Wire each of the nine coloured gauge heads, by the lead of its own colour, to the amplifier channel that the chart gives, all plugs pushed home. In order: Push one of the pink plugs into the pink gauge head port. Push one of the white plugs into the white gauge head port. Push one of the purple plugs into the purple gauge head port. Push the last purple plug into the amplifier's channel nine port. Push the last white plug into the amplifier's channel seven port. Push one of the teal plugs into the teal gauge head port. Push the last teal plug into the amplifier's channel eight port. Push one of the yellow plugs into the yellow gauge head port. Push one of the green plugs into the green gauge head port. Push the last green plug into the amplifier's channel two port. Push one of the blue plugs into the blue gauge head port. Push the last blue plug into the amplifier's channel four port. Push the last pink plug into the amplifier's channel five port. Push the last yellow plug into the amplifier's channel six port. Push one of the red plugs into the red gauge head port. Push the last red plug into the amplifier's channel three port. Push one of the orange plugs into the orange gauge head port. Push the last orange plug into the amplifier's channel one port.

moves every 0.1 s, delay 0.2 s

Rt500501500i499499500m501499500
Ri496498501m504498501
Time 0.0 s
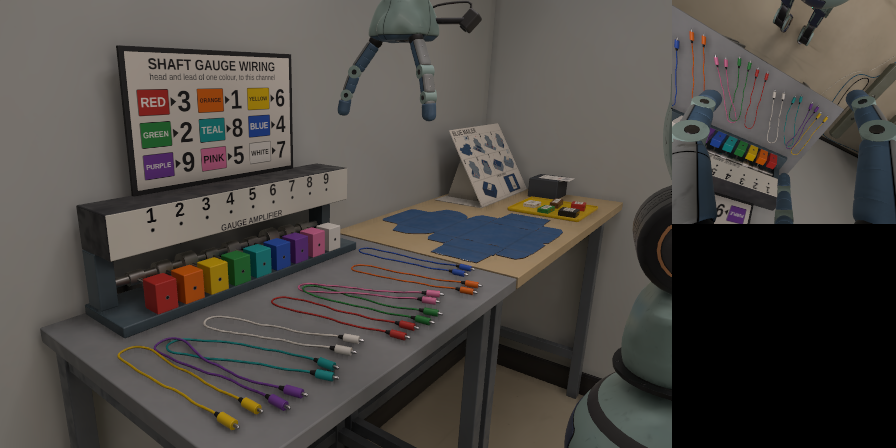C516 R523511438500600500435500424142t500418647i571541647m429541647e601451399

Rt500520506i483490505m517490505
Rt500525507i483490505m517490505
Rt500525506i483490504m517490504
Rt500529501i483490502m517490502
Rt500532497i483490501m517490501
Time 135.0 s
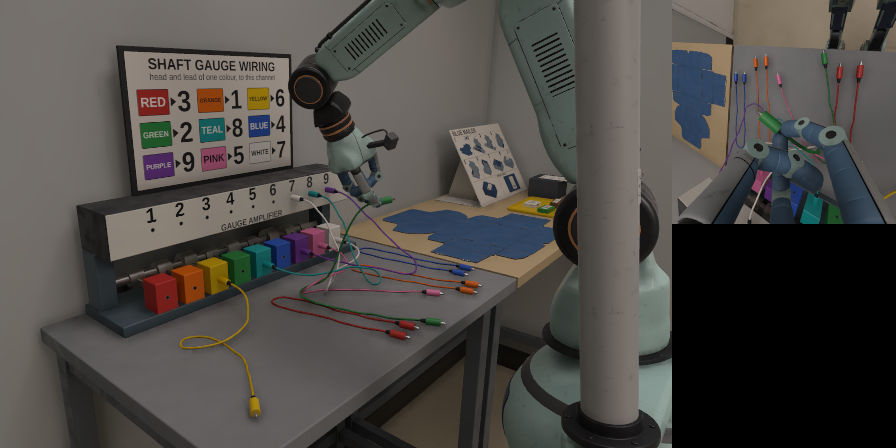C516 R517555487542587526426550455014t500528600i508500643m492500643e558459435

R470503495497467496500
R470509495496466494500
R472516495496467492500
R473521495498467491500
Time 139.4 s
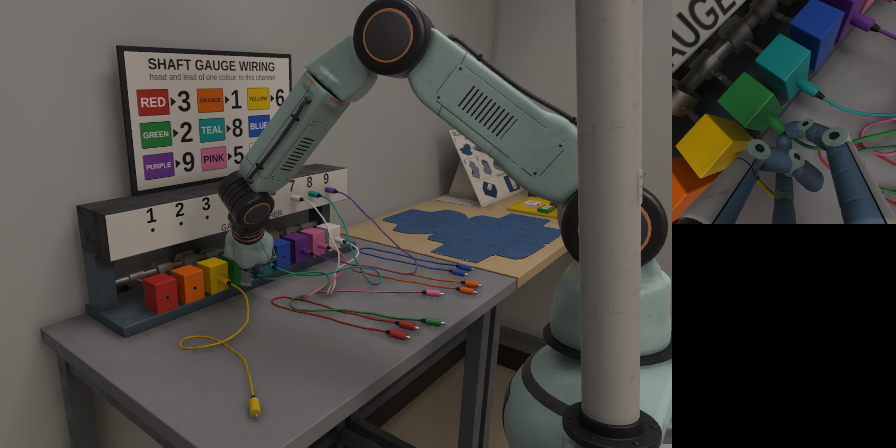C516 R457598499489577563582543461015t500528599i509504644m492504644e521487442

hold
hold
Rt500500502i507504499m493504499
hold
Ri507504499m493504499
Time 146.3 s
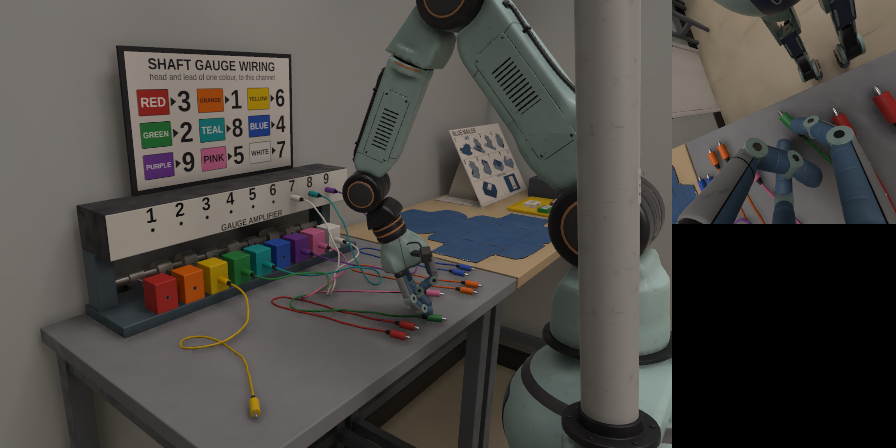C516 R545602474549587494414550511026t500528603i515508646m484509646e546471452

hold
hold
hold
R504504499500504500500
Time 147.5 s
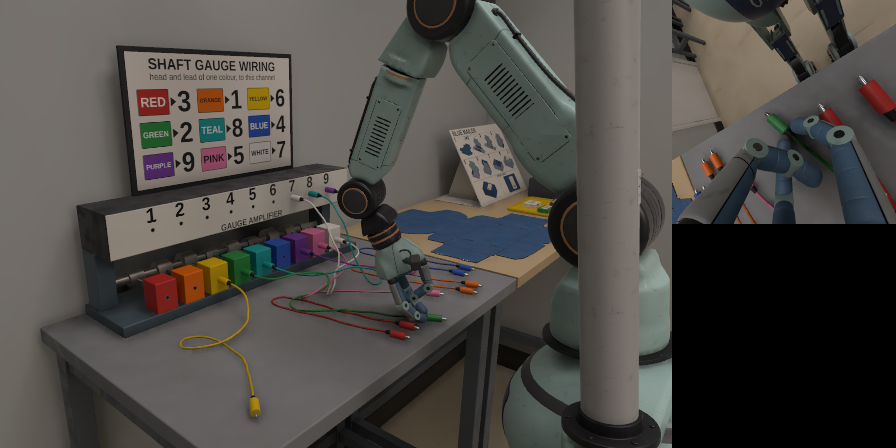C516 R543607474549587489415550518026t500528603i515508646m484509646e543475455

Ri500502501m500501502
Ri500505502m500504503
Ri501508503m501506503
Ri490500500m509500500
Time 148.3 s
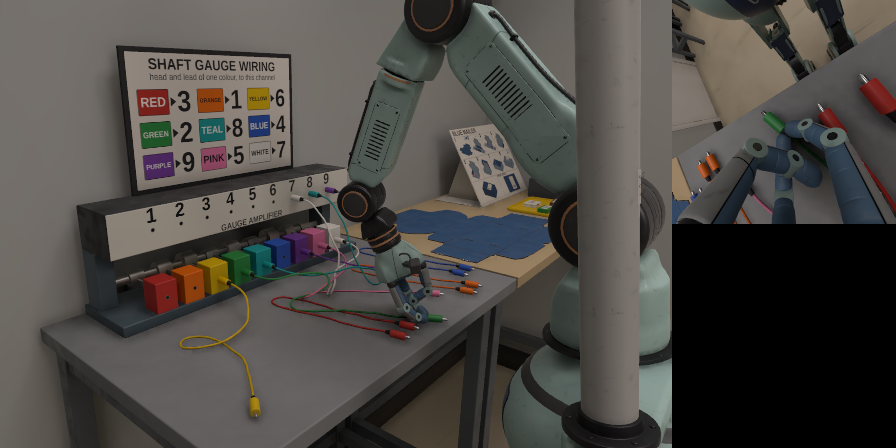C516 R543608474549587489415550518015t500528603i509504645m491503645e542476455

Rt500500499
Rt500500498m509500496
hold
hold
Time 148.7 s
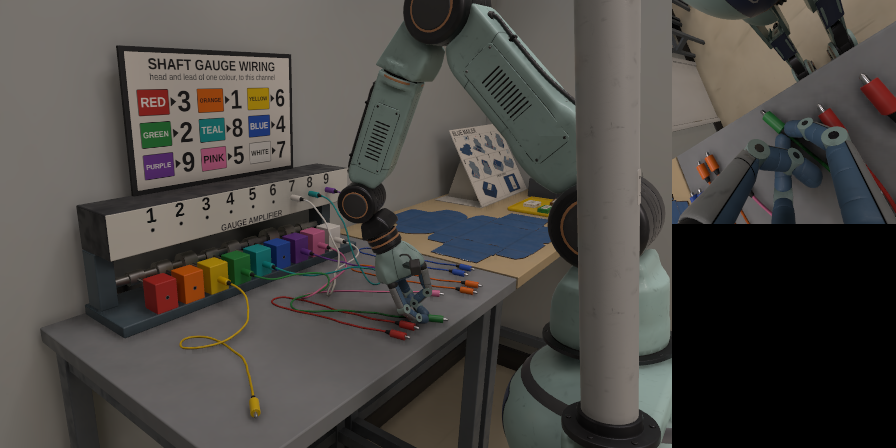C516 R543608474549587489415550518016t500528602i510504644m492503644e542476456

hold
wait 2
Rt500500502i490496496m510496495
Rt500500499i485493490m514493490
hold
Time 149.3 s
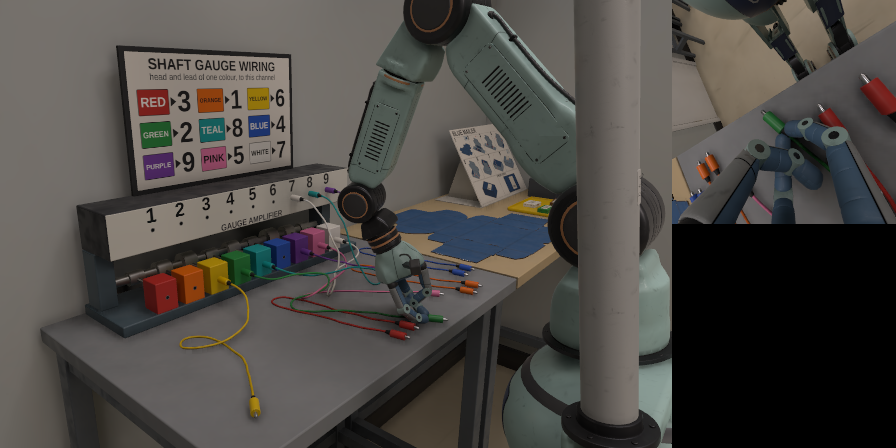C516 R543608474549587489415550518015t500528601i510504644m492503644e542476456

Ri486497491m514496491
Ri487500494m514499493
Ri487500494
Rt500500501
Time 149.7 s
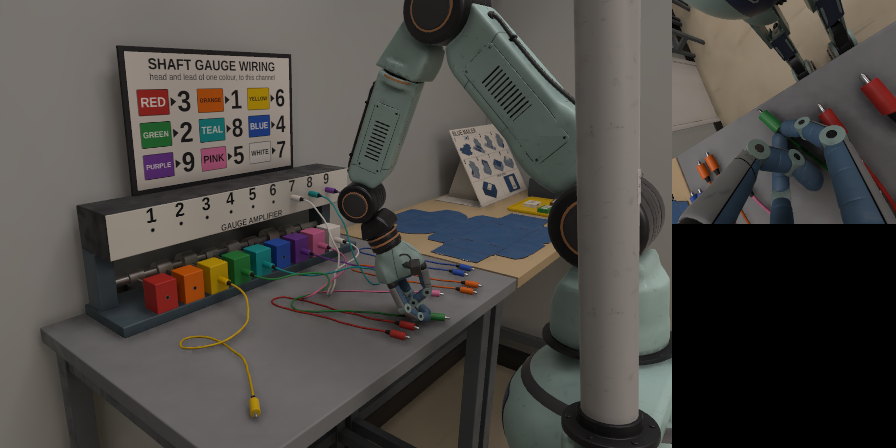C516 R543608474549587489415550518014t500528600i509500643m492499642e542476456

hold
hold
R499490500
R497479501500499500500
R492468501500493500500
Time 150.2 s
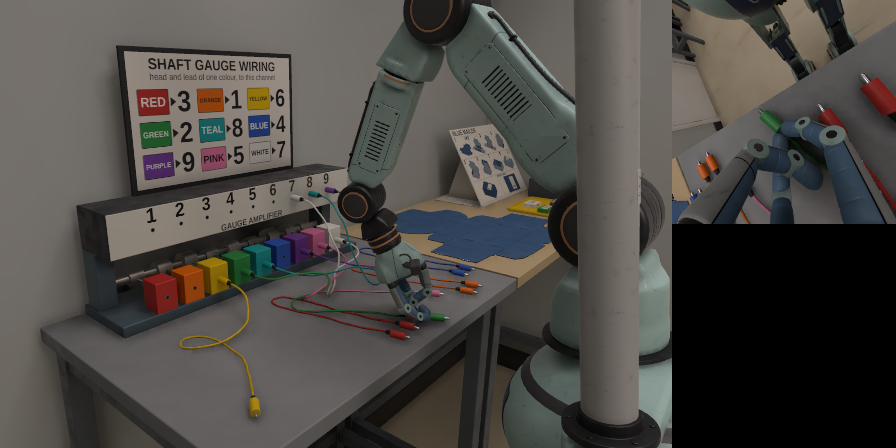C516 R543608474549587489415550518014t500528601i509500643m492499643e542476456

R487459500500486500500
R480455499500479500500
R473454498500473499500
R467457496500469499500
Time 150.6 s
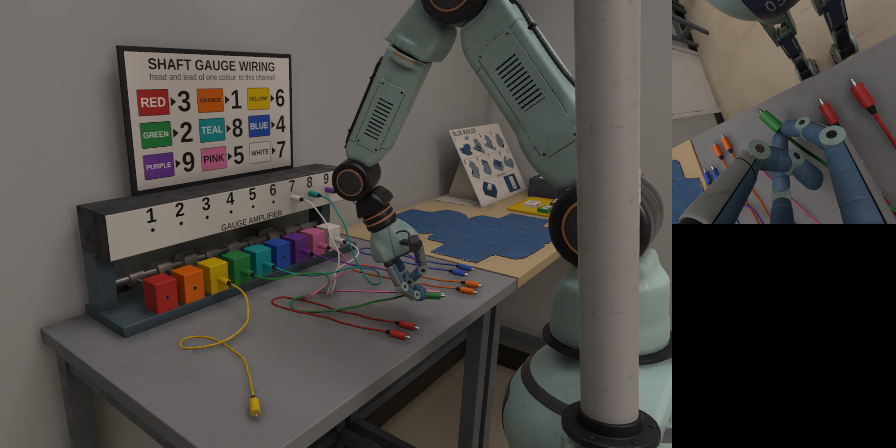C516 R540595474549587495414549509014t500528601i509500643m492499643e548468448

R464463494500468499500
R462467493500467500500
R460471492500466500500
R459476492500466499500
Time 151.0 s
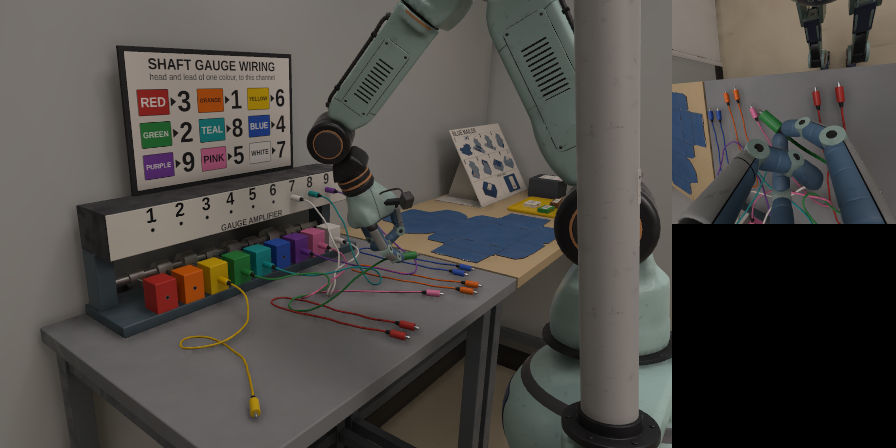C516 R527577473547587517418550472014t500528601i509500643m492499643e553461436

R458480491500465499500
R458483492498466499500
R458486492497466497500
R457489492497467494500
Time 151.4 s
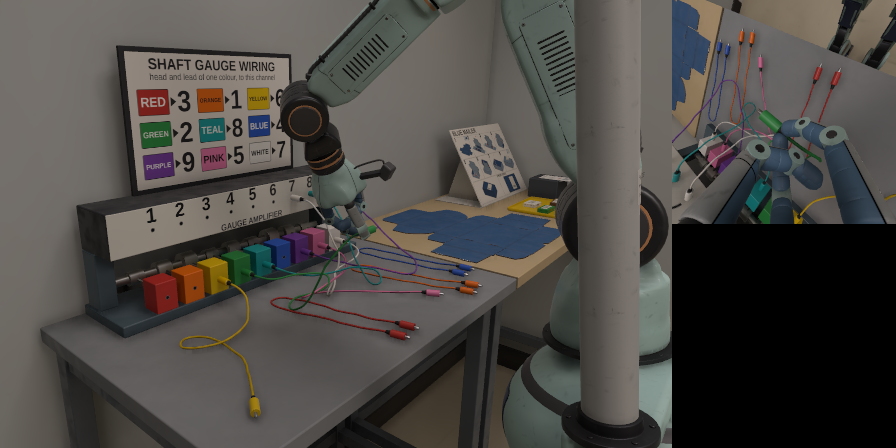C516 R509566470534586538443550435014t500528601i509500643m492499643e555459430

R457492493497467492500
R457495494498467490500
R457496495499467488500
R456499496501467488500
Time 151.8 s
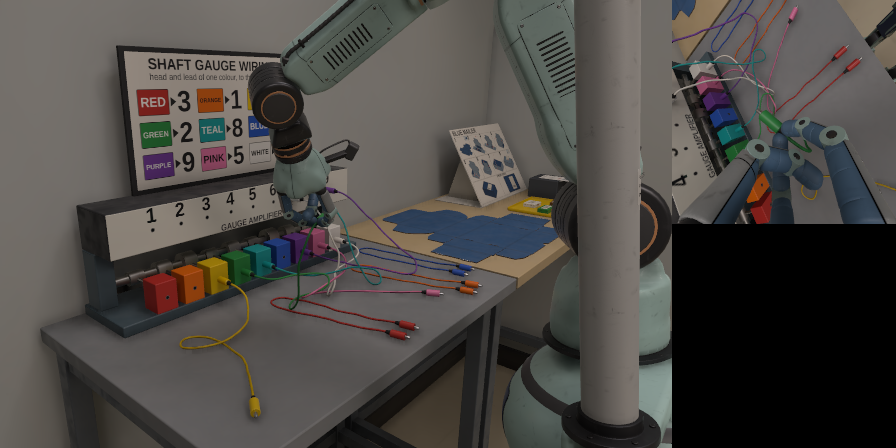C516 R490561467519586547486550414014t500528601i509500643m492499643e551461427

R456502498502467488500
R455504501504468488500
R455506504505469489500
R453510510506468491500
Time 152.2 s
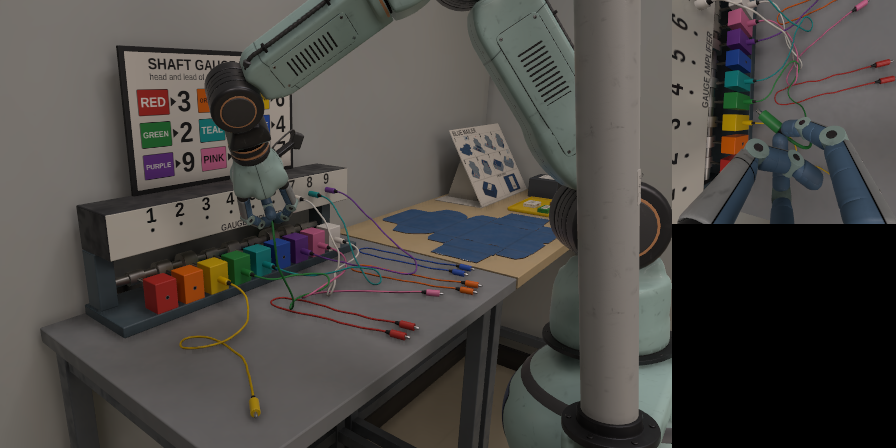C516 R470560465510583555538548421014t500528601i509500643m492499643e540466426

R455512516506470493500
R459512521504477496500
R465511523502486498500
R472509521501493500500
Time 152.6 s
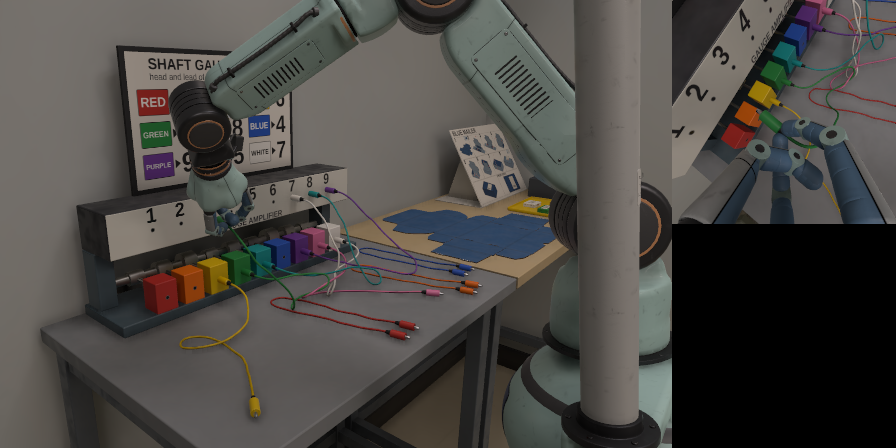C516 R450563469495578563575544451014t500528601i509500643m492499643e530474426

R480507516
R490503509
hold
R501500501
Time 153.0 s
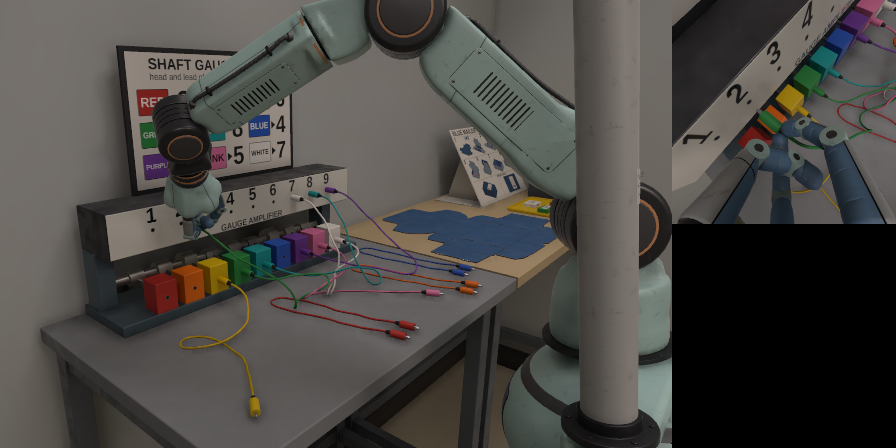C516 R437567477489577563582543462014t500528601i509500643m492499643e522482429

hold
hold
R498500502497501496500
R496500504493501492500
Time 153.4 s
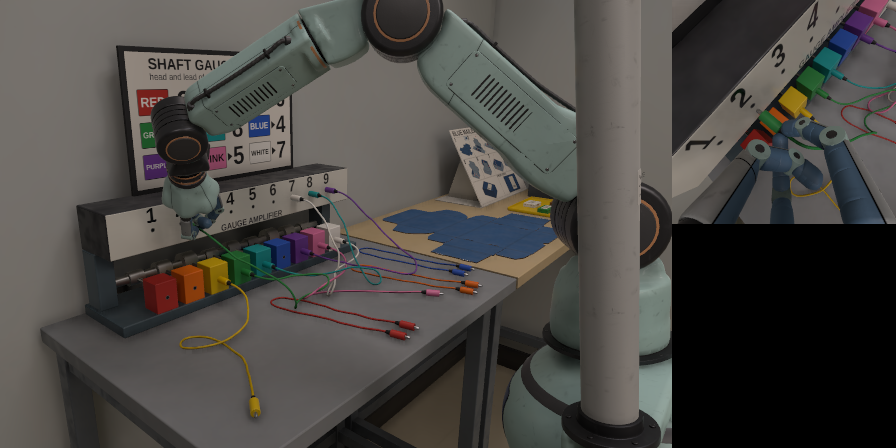C516 R436567478488577563581544462014t500528601i509500643m492499643e522482429

R495500505494500494500
R496500504
R497500502
R496500502
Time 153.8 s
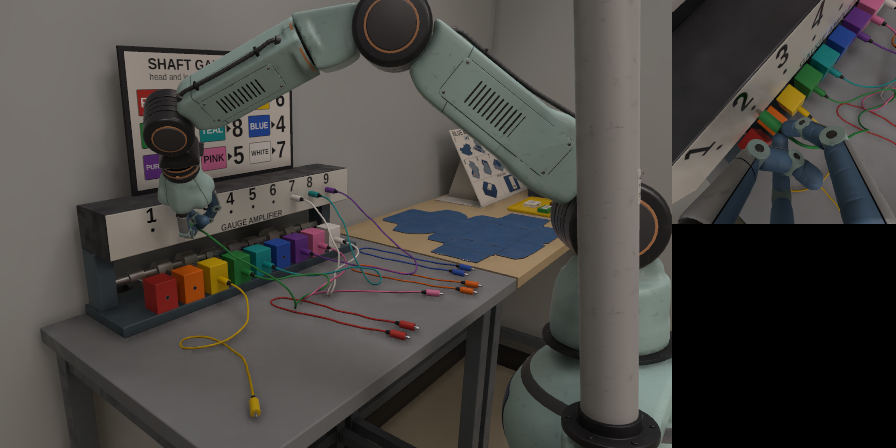C516 R435568479494581558584535459014t500528601i509500643m492499643e519486431

R497500502
hold
hold
hold
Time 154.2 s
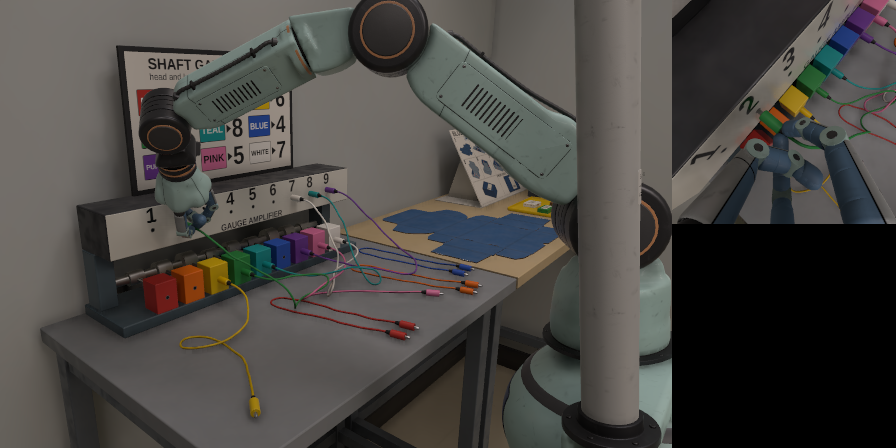C516 R434567480494581558584535459014t500528601i509501643m492500643e518487431

R497498502
R494497503
R492497505
R492499506
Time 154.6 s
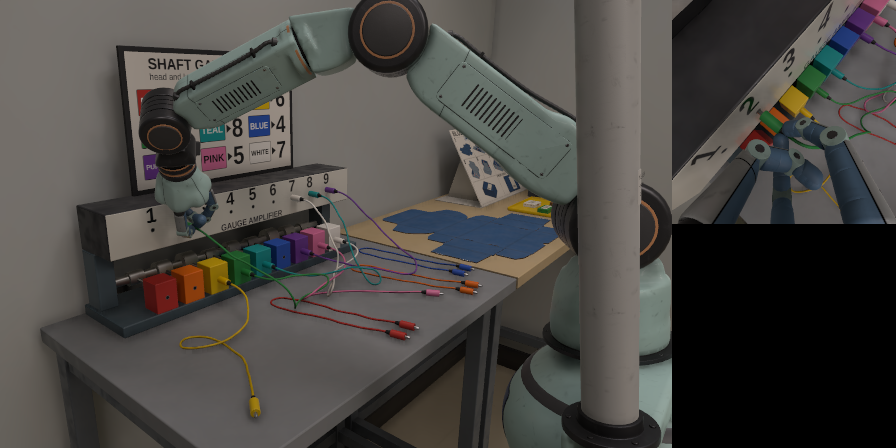C516 R434567480494581558584535459014t500528601i509502643m492501643e518487432

R493499507
R493500507
hold
R497502504
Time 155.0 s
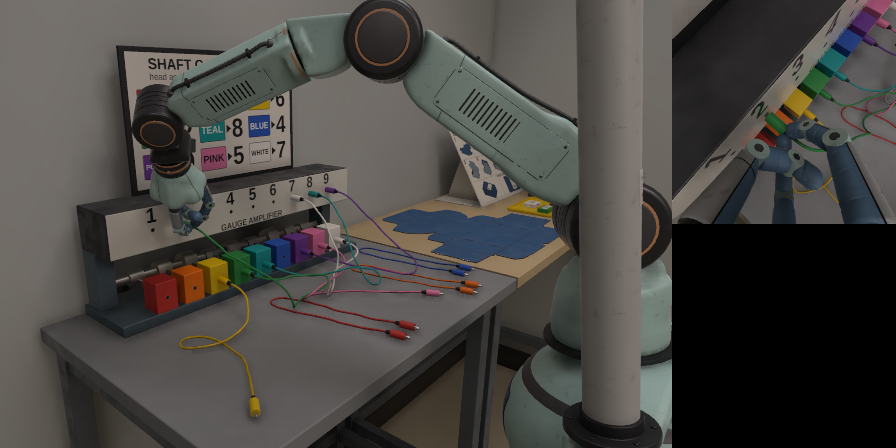C516 R432566481495581558584535459016t500528601i509506644m493504644e517489432

R501501501
R505502498
hold
hold
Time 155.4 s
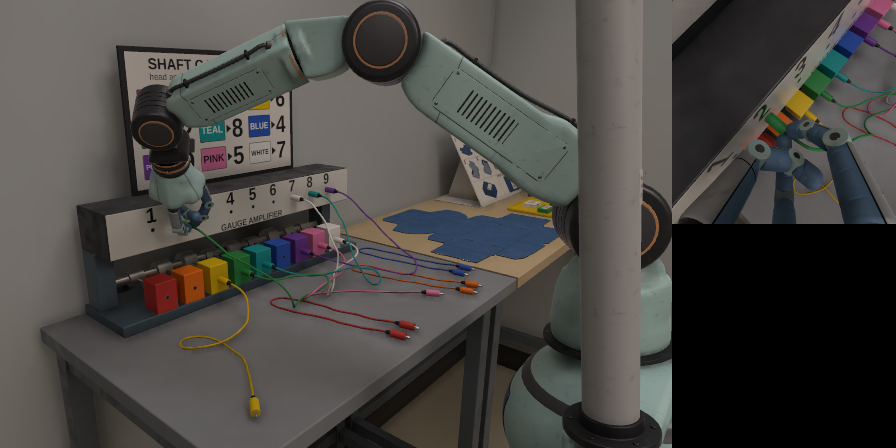C516 R431566481495581558584535459016t500528601i509506644m493505644e516490432

hold
R500500500i504503499m495503501
Ri507504499m493504499
Ri507504499
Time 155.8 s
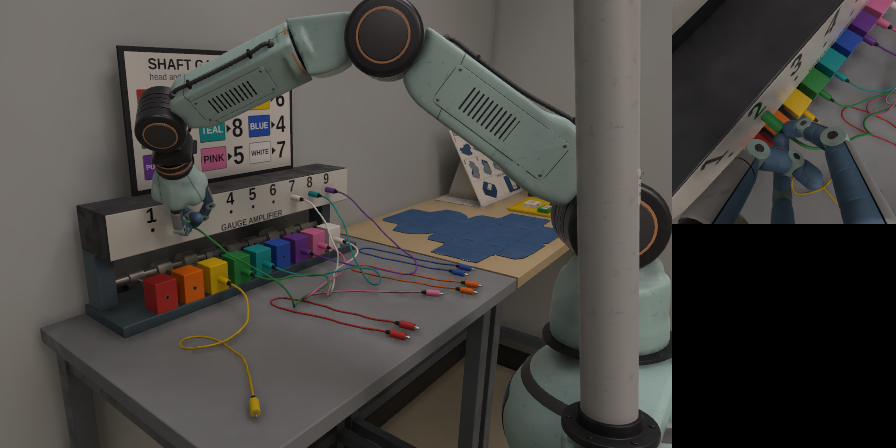C516 R432567481494581558584535459014t500528601i509502644m493501643e517488432

Rt500500501i508505500m492505500
Ri503503502m495505503
Ri500502503m498504504
Rt500500498i497500502m501502503
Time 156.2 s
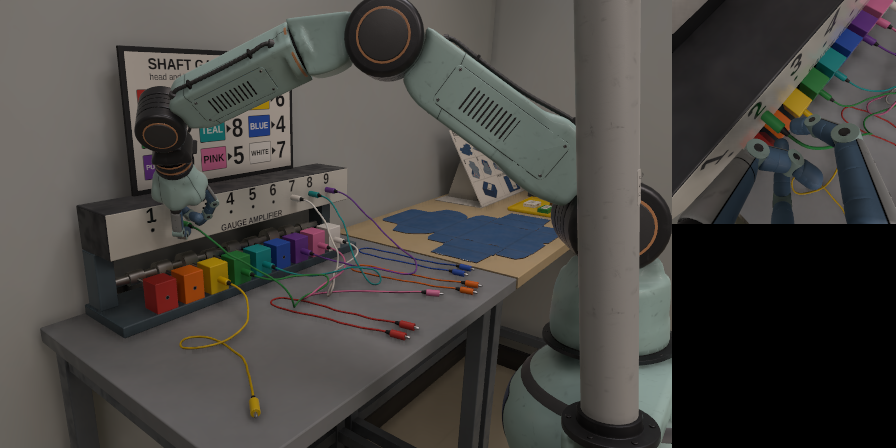C516 R432567481494581558584535459024t500528601i516507642m486504642e517488432

Ri497500502
hold
hold
R507496495
R515492489500501500500t500500501
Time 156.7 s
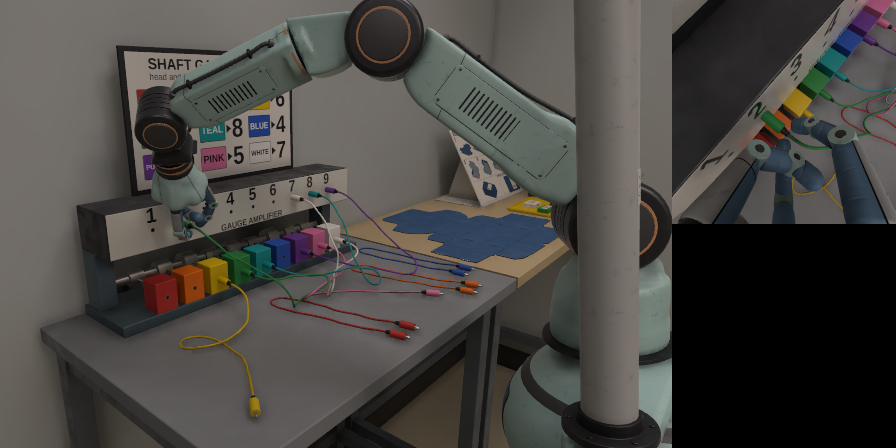C516 R432567481494581558584535459026t500528600i515509646m484508646e517488432

R527490486500503500500t500500502
R537491487499507501500t500500502
R543494493498517502500t500500502
R547498501497527504500
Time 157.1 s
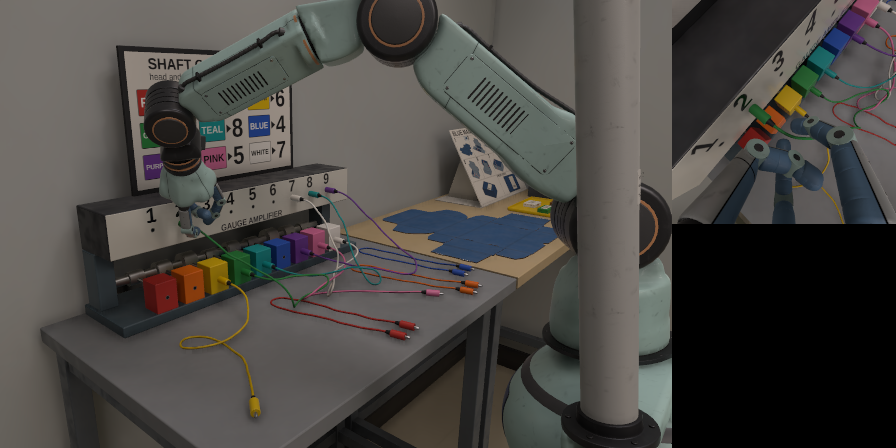C516 R439564477495581558583536458026t500528601i515509646m485508646e522482430

R547501508496532506500
R545503512497532507500
R544505516498532508500
R543506518498532509500
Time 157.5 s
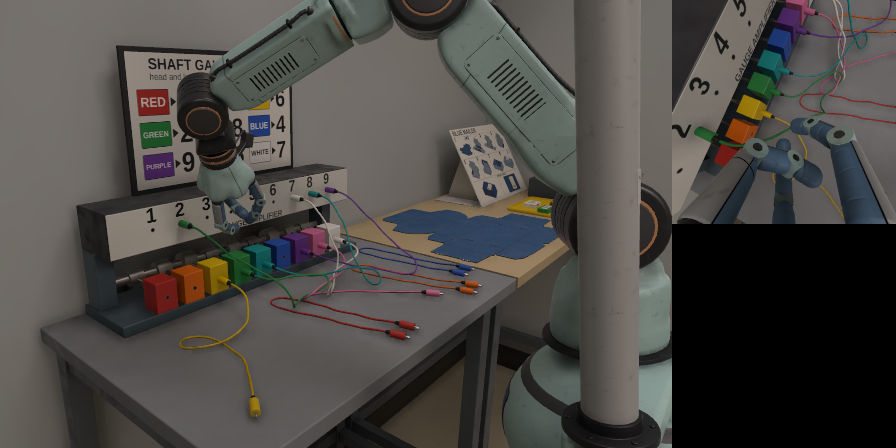C516 R456563476506583556566538435026t500528602i515509646m485508646e531474431

R543506519499532509500
R542507520500531509500
R541507521502531509500
R540508522503531508500
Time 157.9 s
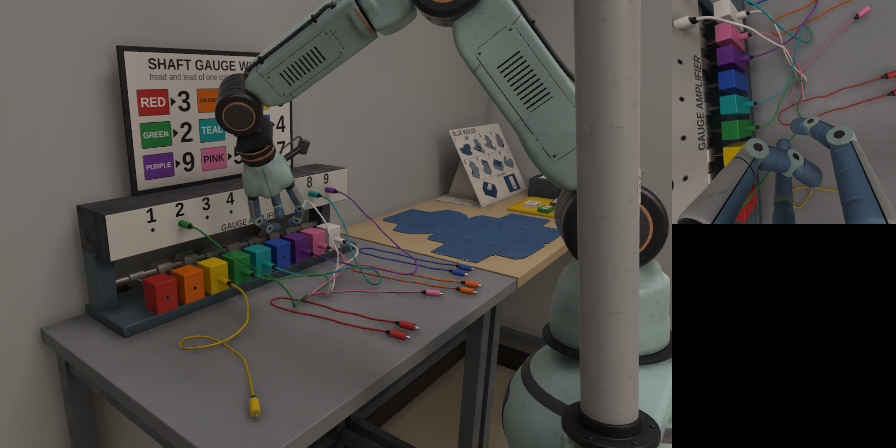C516 R478565484520587545517542411026t500528603i515509646m485508646e538469435

R539508523504531507500
R540509524504531507500
R540509525505531506500
R540510525505532504500
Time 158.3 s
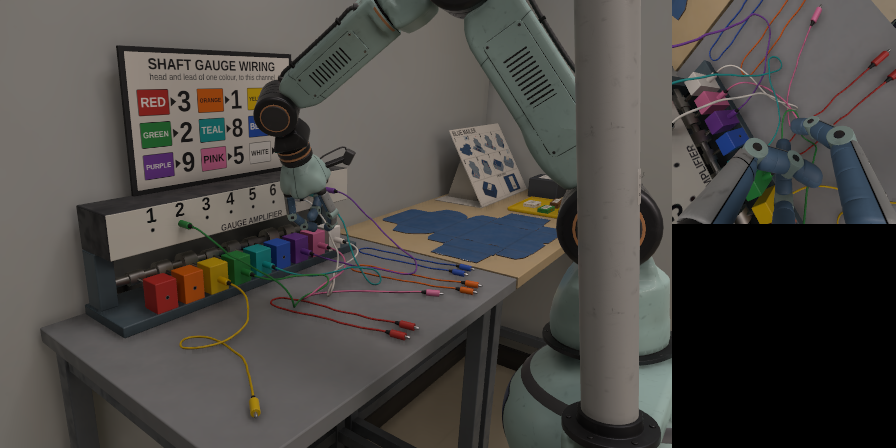C516 R493568492527589538476544414026t500528603i515509646m485508646e545467440

R539511525505532502500
R539511526504532501500
R539511527503531500500
R539511528502531500500
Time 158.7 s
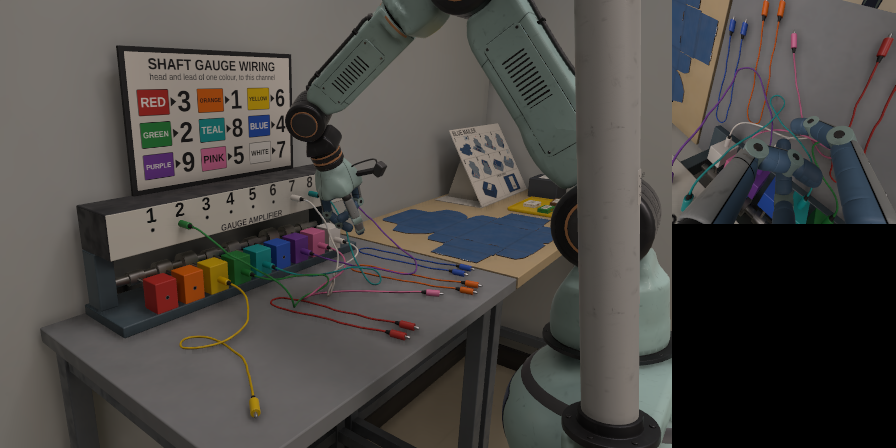C516 R513573505537589527432546443026t500528603i515509646m485508646e548468446

R540513528501531499500
R541513530500531499500
R540514530500530499500
R540515530500529499500
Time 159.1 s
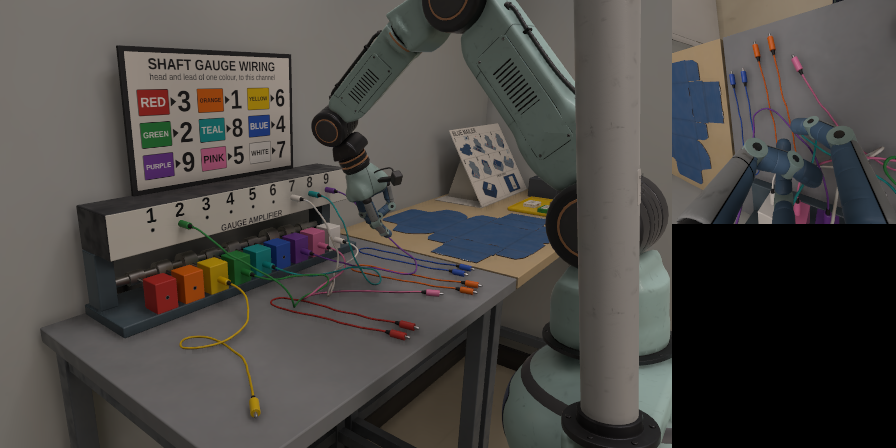C516 R531578516546588510414547482026t500528603i515509646m485508646e549473458

R541516530500529498500
R542517531500530498500
R542519531500529499500
R543521531500528499500
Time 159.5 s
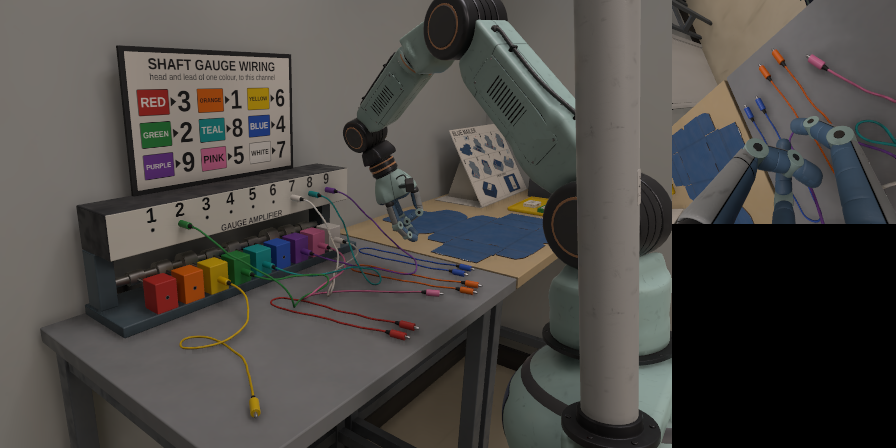C516 R548585529547587488415548521026t500528603i515509646m485508646e553482473

R537522527500524499500
R530521521501519499500
R521520514501511500500
R513517508
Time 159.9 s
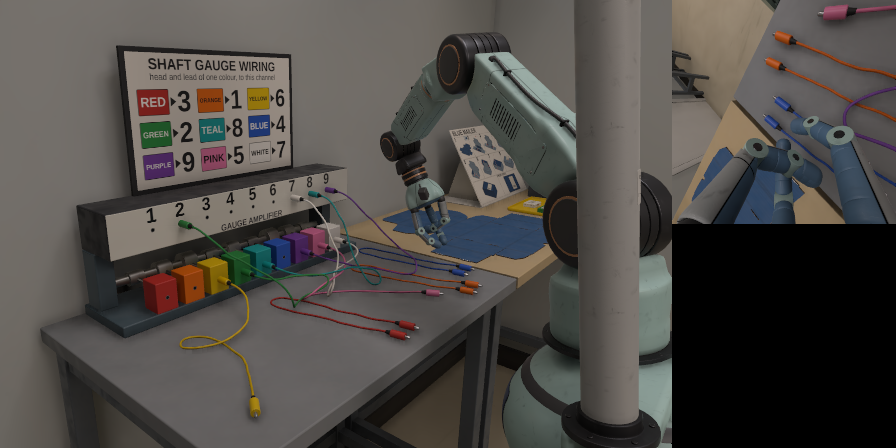C516 R565594542539587469432550553026t500528603i515509646m485508646e562496489

R505510503
hold
R500500500
R500500500500500500500
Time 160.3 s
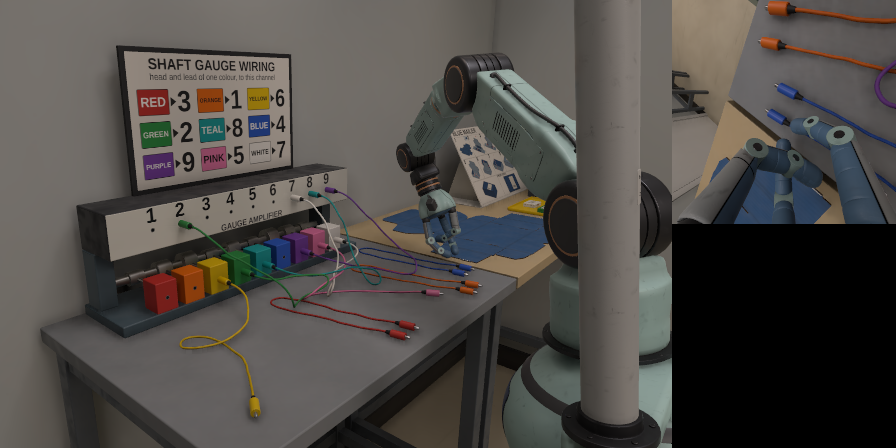C516 R572601546536587465437550560026t500528603i515509646m485508646e566502494

hold
hold
R501502499500496500500
R503504497500491500500
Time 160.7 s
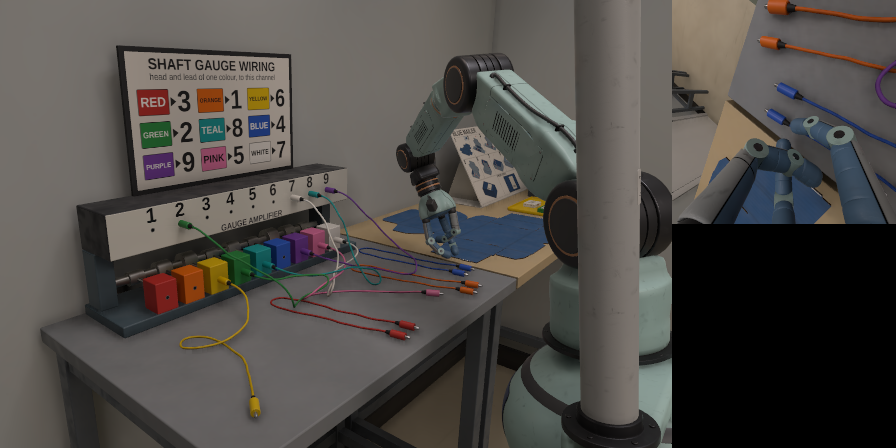C516 R572601546536587465437550560026t500528603i515509646m485508646e566502494

R503504497500489500500
R503504497500490499500
R504507496
R505509496500498500500
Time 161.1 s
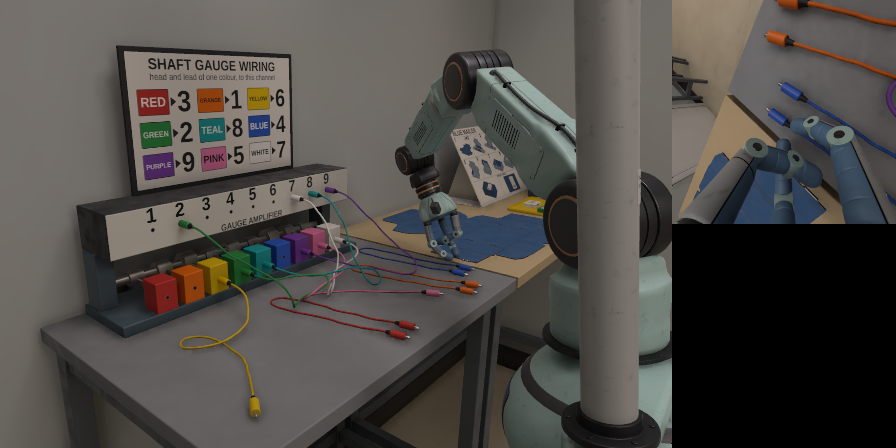C516 R573602545539587469431550553026t500528603i515509646m485508646e565501493

R504508498
R503508499
R501508499
R500507499
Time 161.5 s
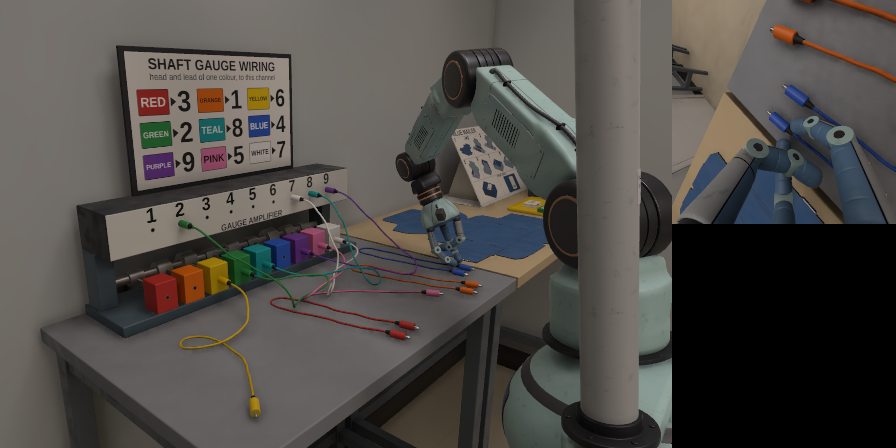C516 R575605544541587471429550549026t500528603i515509646m485508646e565500493

R500504500
Rm501501501
Ri501502502m501502502
Ri501504503m501504503
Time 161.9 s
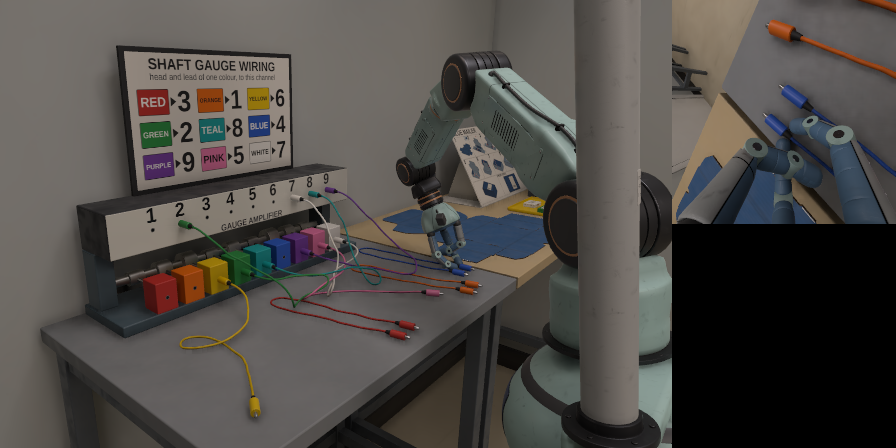C516 R575608543541587471429550549025t500528603i515507646m485507646e565502493

Ri501505503m500505503
R501504500i502507502m499507502
R502505500i502508501m498508501
hold
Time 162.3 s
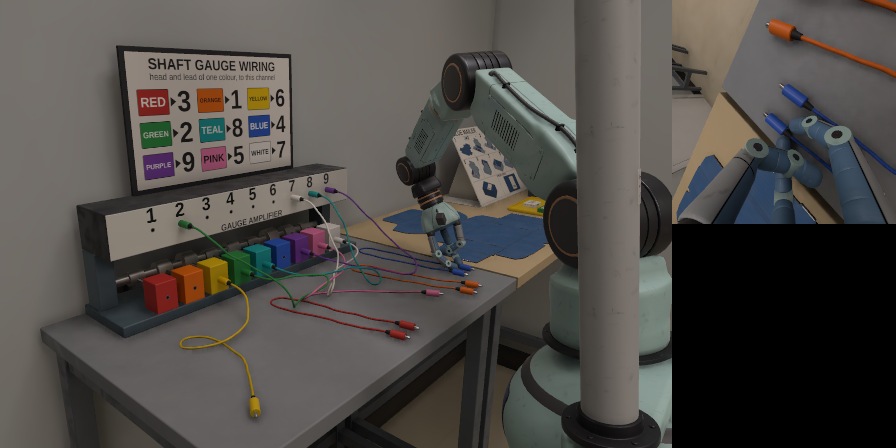C516 R575608544541587472429550549024t500528603i515507647m486507647e565501493

hold
hold
hold
R500505500i487493494m514492492
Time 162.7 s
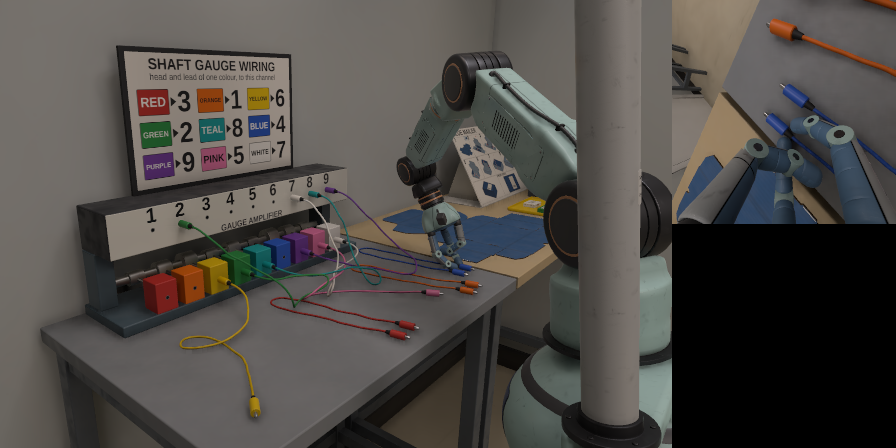C516 R575608544541587472429550549025t500528603i515508646m487508646e565502493

Ri485492492
Ri489494494m511492493
Ri491498496m509497495
Ri491499496m510498495
Rt500500499i490498496m510498495
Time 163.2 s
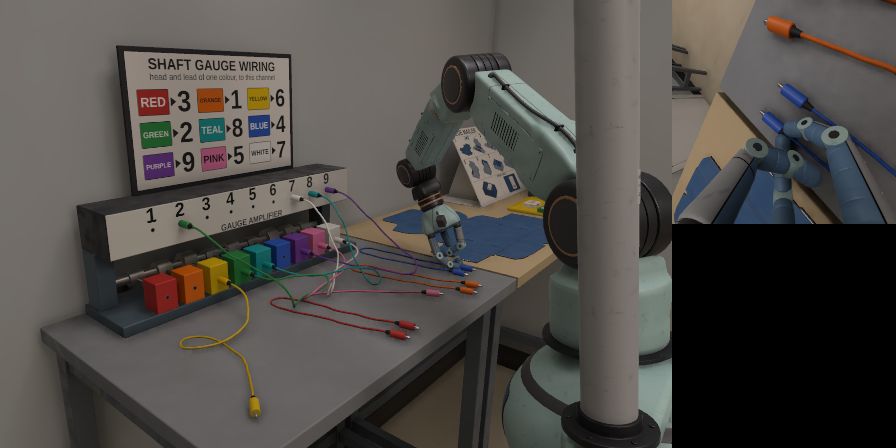C516 R575609544541587471429550549015t500528603i510503643m492503643e565502494

Rt500500498
Ri490497495
hold
hold
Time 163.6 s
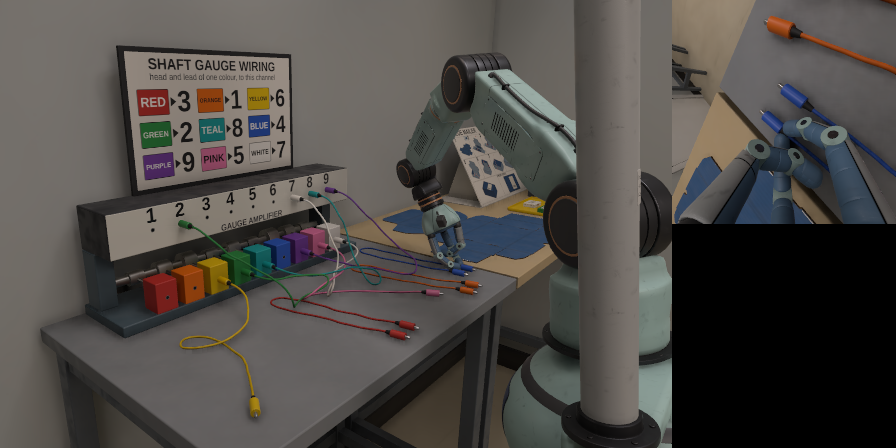C516 R575609544541587471429550549015t500528602i510502644m492502643e565502494

Rt500500501i484495490m515495490
Rt500500502
Ri485496491
Ri486498492m514498492
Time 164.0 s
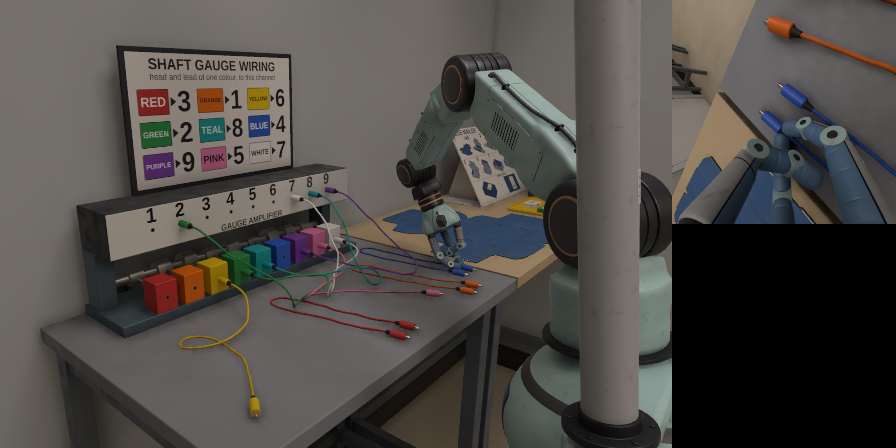C516 R575609544541587471429550549014t500528601i509501643m493501642e565502494

Rt500500498
Rt500500497
hold
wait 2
R499491500
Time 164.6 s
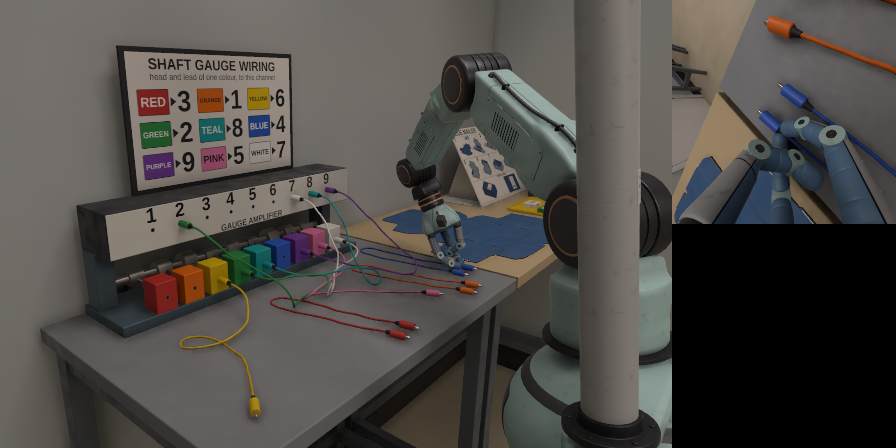C516 R575609544541587471429550549014t500528600i509499643m493499641e565502494

R498480501
R494468502500497500500
R491459503500492500500
R487451501500485500500
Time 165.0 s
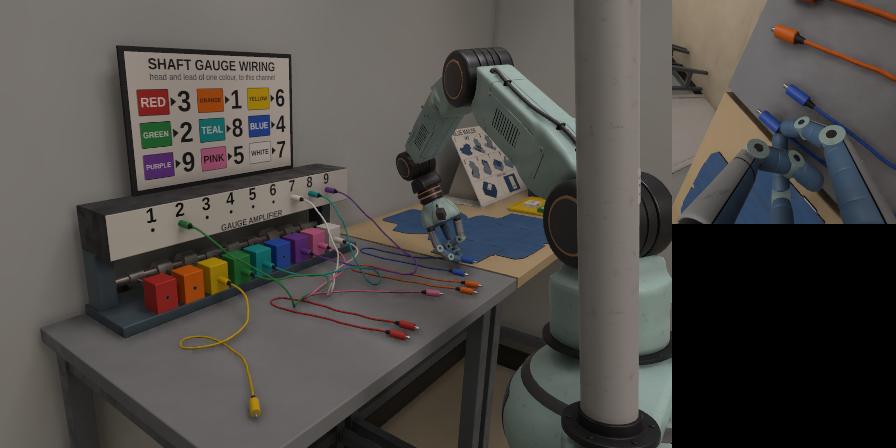C516 R574603544541587472428550549014t500528600i509499643m493499641e565500492

R483447500500479500500
R479448498500475500500
R476450496500473499500
R474455493499472499500
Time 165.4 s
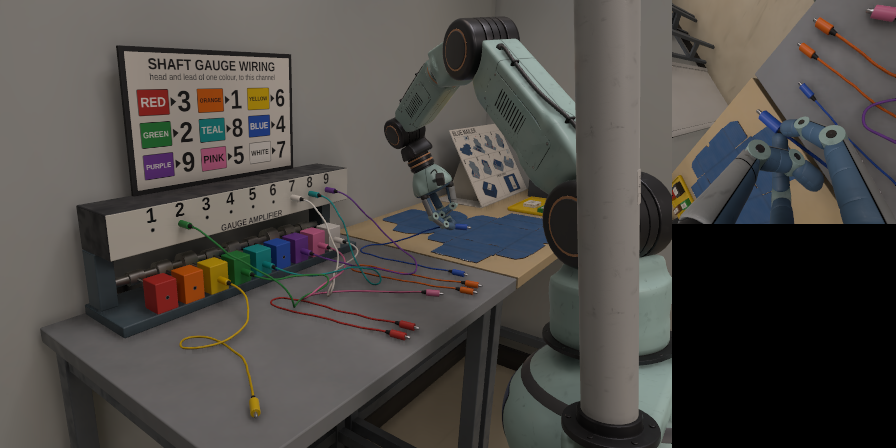C516 R569584545546587481420549533014t500528600i509499643m493499641e563488484

R473458491499471500500
R471462488500469500500
R470467485500469500500
R468473483499469500500
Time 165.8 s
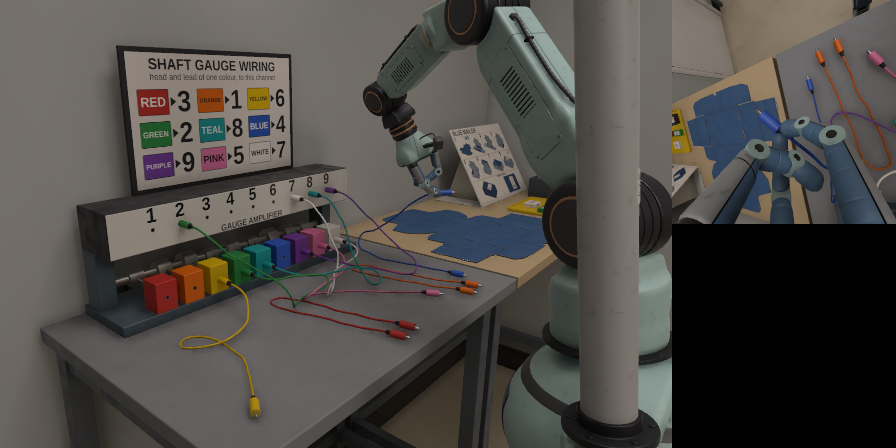C516 R557562542549587505414550492014t500528600i509499643m493499641e560475469

R468478481499468500500
R468485479499468500500
R467490477499468499500
R468497476498468498500
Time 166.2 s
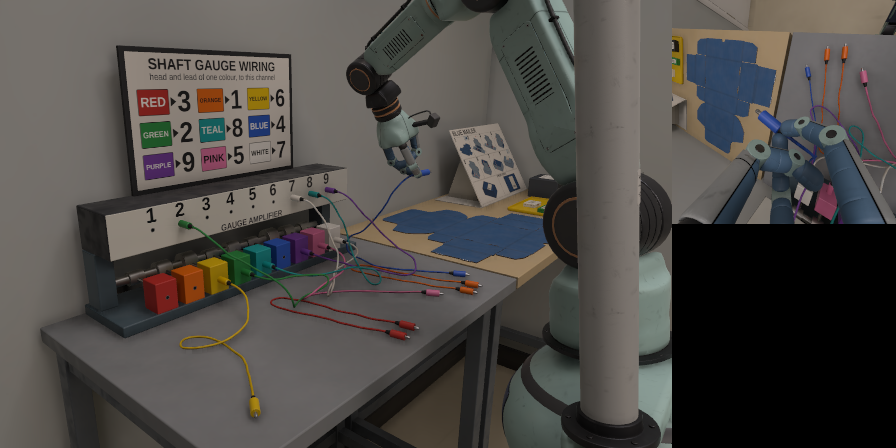C516 R543551535542587527428550452014t500528600i509499643m493499641e561465453

R468503476496468496500
R468508477496468494500
R469513478496469493500
R470518479497469492500
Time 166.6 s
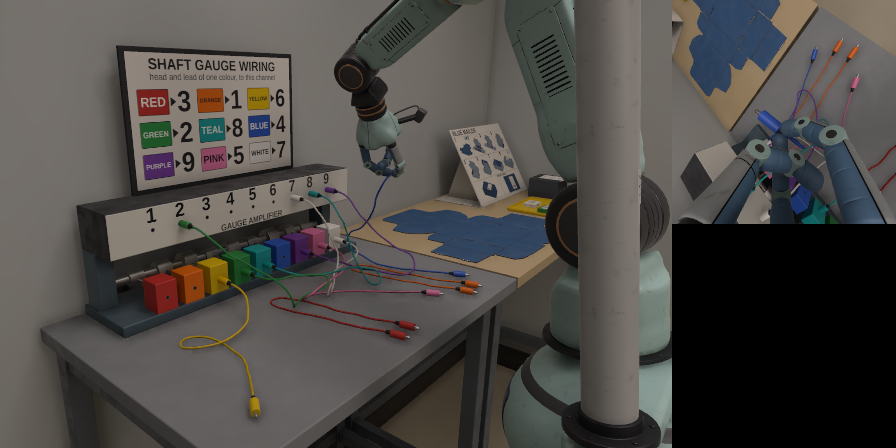C516 R528550525529586541462550423014t500528600i509499643m493499641e563459442

R471522481498469490500
R472526483499470490500
R472530484499469489500
R473532486501470490500
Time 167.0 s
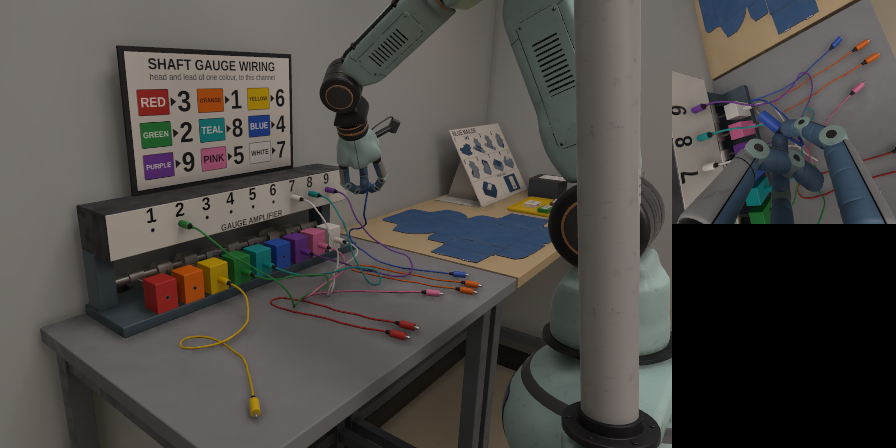C516 R515559516520584550509549414014t500528600i509499643m493499641e561459439

R473535489503470491500
R473538494504471492500
R472541498504471492500
R471543503504472494500
